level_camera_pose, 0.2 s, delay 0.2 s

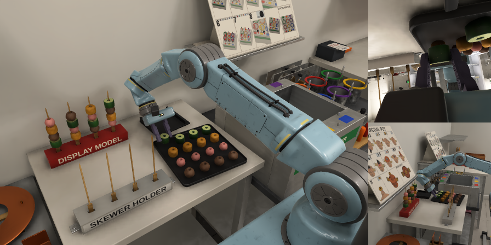R -79 620 800, 37 76 -53, 82 0 57, 31. Base. Camera 669, 0 57 82, 100 0 0
R480655450537576447582500557031 B500500500

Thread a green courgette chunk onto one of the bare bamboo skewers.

R474637438537576447582500557025
